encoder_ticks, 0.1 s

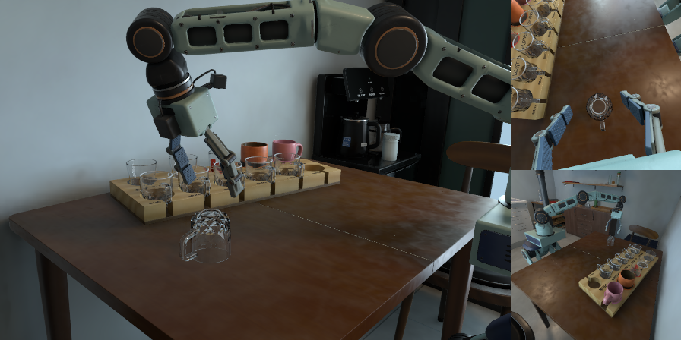R joints -55 63 -21 35 -1 100 -53, 493 392 146, 3 -43 -90, -100 -8 1, 106. Torso joints 240. Camera -81 898 373, 65 -71 -26, -73 -68 2
1427,2764,1810,2443,2033,3191,1445,106,240

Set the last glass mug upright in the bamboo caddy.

1421,2768,1815,2483,2033,3144,1457,106,240
